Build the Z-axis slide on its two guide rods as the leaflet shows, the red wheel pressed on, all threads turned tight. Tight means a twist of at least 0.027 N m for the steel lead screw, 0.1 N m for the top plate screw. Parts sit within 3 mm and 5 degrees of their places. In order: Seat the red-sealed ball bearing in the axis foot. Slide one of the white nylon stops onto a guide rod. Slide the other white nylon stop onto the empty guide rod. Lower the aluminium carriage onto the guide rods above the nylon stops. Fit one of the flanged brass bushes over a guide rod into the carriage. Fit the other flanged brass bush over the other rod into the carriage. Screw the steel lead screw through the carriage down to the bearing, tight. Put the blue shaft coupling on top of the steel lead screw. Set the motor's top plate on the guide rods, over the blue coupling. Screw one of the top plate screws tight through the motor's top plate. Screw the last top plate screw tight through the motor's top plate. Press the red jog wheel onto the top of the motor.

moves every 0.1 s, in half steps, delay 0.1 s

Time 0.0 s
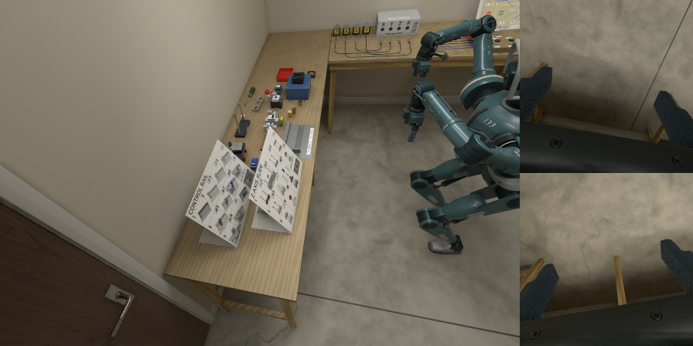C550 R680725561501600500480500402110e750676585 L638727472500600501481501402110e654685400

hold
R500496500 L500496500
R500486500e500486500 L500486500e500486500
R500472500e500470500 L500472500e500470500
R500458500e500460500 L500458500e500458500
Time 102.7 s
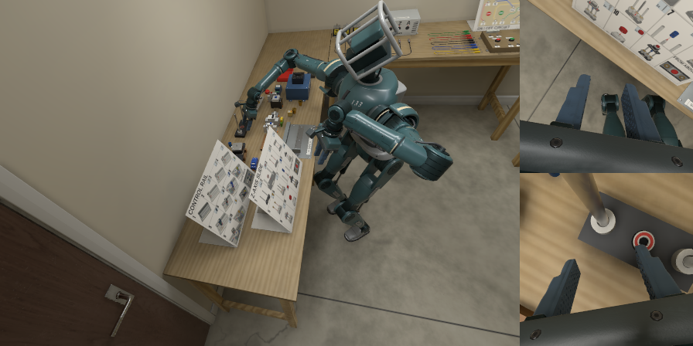C550 R444762562464592482452499588062e525691614 L529693416469595495483500599035e601660372

R536484587512468482500
R527488598512468484500
R524488601513466486500
R524488603513466486500
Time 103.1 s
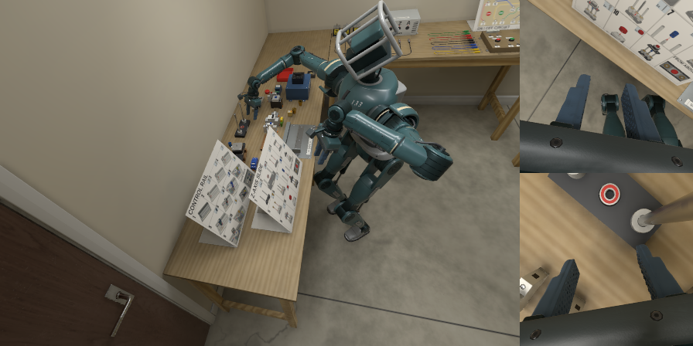C550 R451758582479596483433499574062e532692618 L529693416469595495483500599035e601660372

R524492601513468486500
R521500600513468488500
R519510599516466489500
R514520596516468489500
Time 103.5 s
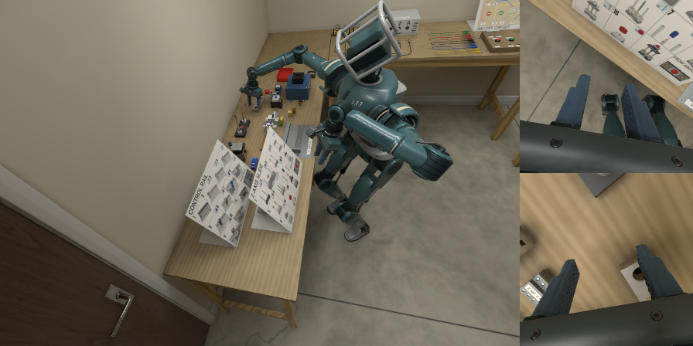C550 R456757603492599488416499555062e534692619 L529693416469595495483500599035e601660372

R510528589516470489500
R508528575514474492500
R505520555511480495500
R503512534506488498500
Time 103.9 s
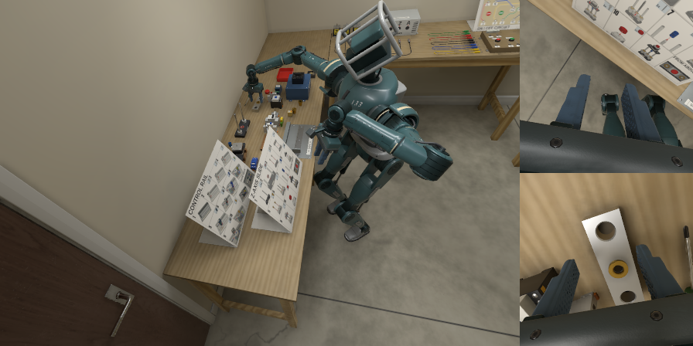C550 R458762621500600498407500536062e531692618 L529693416469595495483500599035e601660372

R500506515
hold
hold
hold
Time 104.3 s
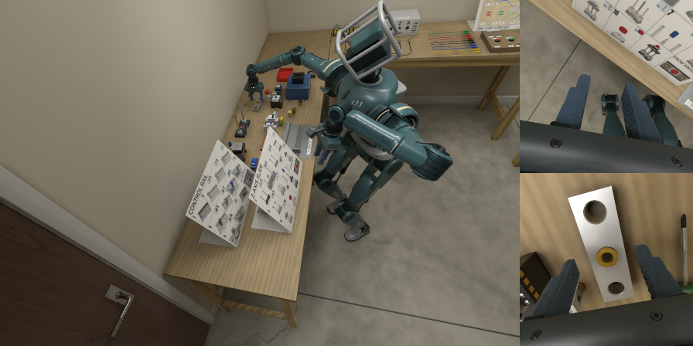C550 R458764624500600500406500533062e531693618 L529693416469595495483500599035e601660372

R499512496502498499500
R498524492502496499500
R498530492500496500500
R499530498
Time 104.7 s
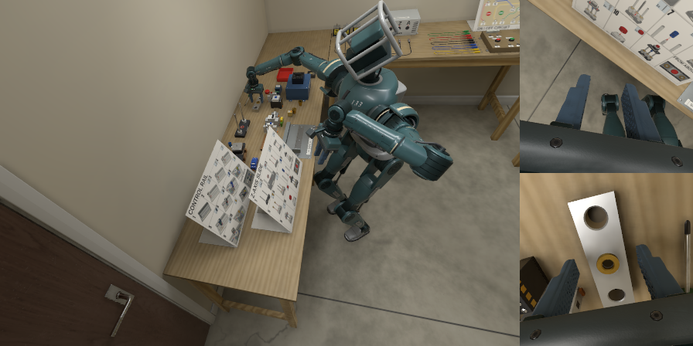C550 R457768623500600500405500531062e530693617 L529693416469595495483500599035e601660372

R500526500
R500520500
R498510501
R500504500
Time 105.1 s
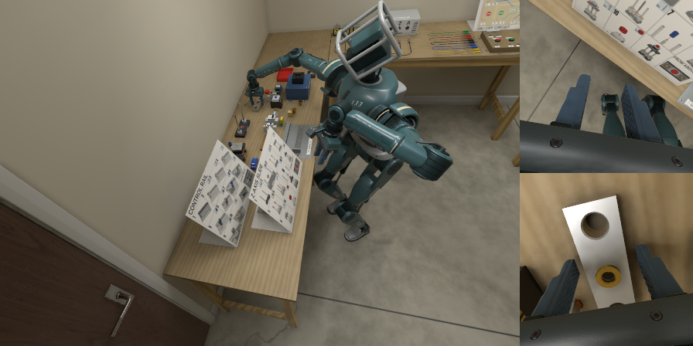C550 R457772623500600500405500531062e528694616 L529693416469595495483500599035e601660372

hold
R500500500500500500460
R500500500500500500460
R500500500500500500460
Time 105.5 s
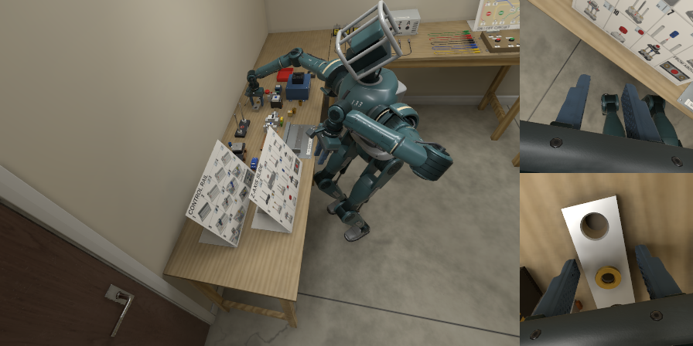C550 R457772623500600500405500531052e528694616 L529693416469595495483500599035e601660372

R500500500500500500460
R500498500500500500460
R500498500500500500490
R500496500500500500490
R499480498500500500490
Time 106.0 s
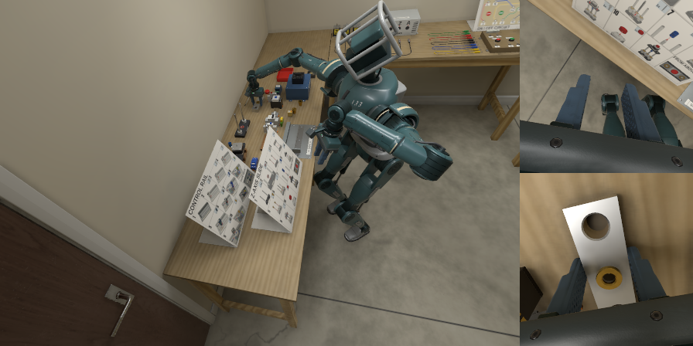C550 R457772623500600500405500531044e529694616 L529693416469595495483500599035e601660372

R498458492
R494436477
R490420465500498500500
R488412458500496500500
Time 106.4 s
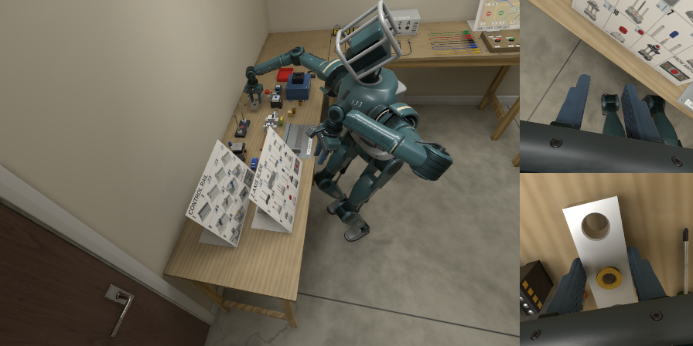C550 R456760619500600500405500530044e530692617 L529693416469595495483500599035e601660372

R487410454
R487412452500498500500
R486414450500496500500
R483420445500496500500
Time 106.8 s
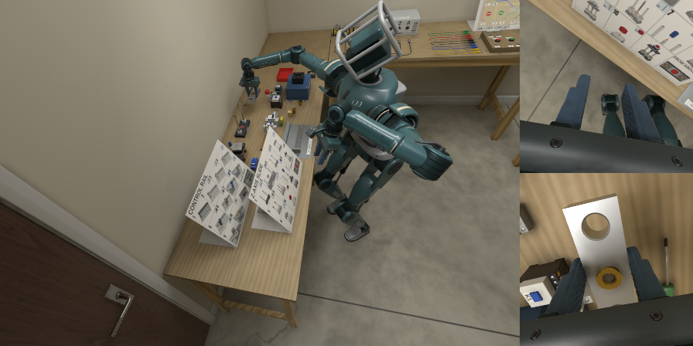C550 R454741609500600500404500528044e528690616 L529693416469595495483500599035e601660372

R481426437500496500500
R479434431500494500500
R475442424500494500500e465476470
R470454419500496500500e459474464
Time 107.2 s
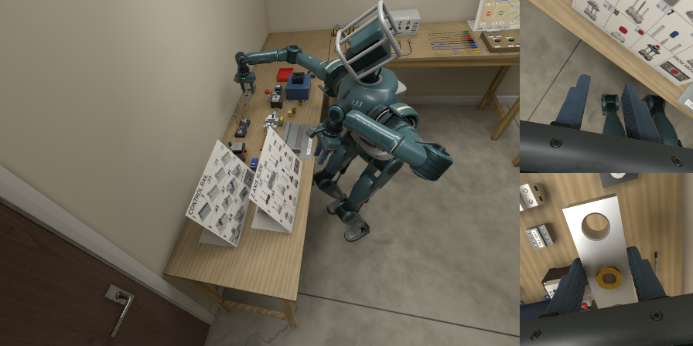C550 R449727594500600500403500524044e521686611 L529693416469595495483500599035e601660372

R465466418500496500500e453476457
R459484420500496500500e451482451
R454496421
R453508426
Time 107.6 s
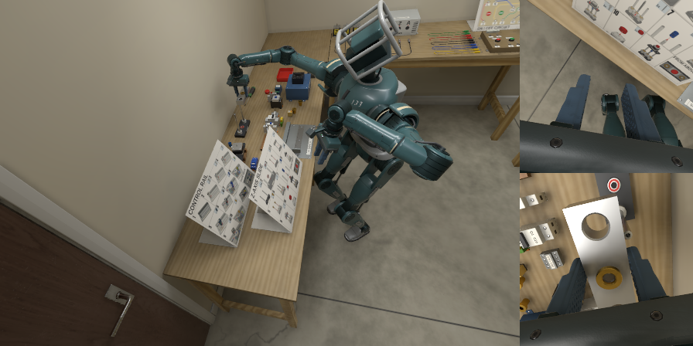C550 R440723577500600500402500522044e510682600 L529693416469595495483500599035e601660372

R455514434
R463514448
R473508464
R489502482
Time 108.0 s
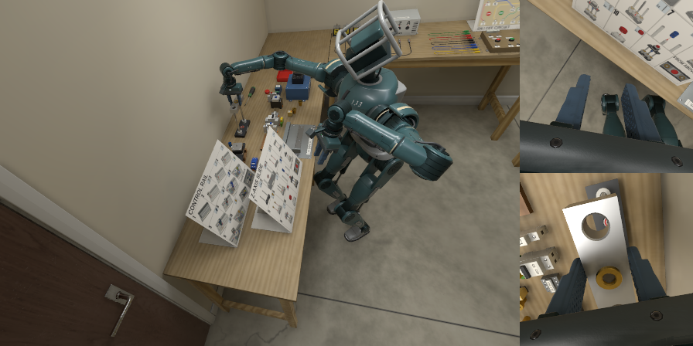C550 R432726565500600500402500522044e503682589 L529693416469595495483500599035e601660372

R496498495
hold
hold
R501506504500498500500
R503516510
